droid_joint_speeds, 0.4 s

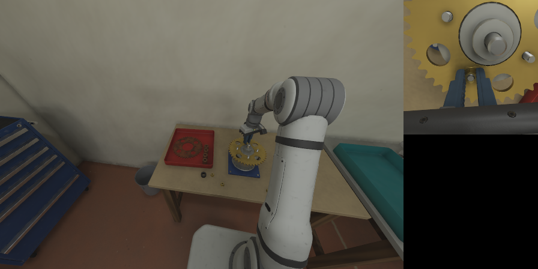R joints 0 29 99 0 52 148, 604 2 145, 0 0 -100, -53 85 0, 14. Torso joints 465. Base. Head 10 42. Camera 6 165 703, 73 13 -67, 18 -98 0

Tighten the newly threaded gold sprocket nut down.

[0.00, 0.00, 0.00, 0.00, 0.00, -0.03, 0.78, 0.000, 0.000, 0.000, 0.000, 0.00, 0.00]
